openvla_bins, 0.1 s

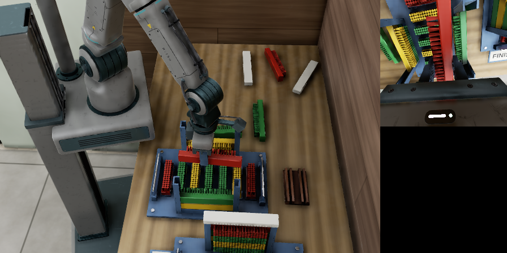R 40 76 1173, 4 65 76, -16 75 -64, 32. Base. Camera 1928, -4 -66 -75

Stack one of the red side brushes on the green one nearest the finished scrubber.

125 131 125 128 125 125 0 128 128 128
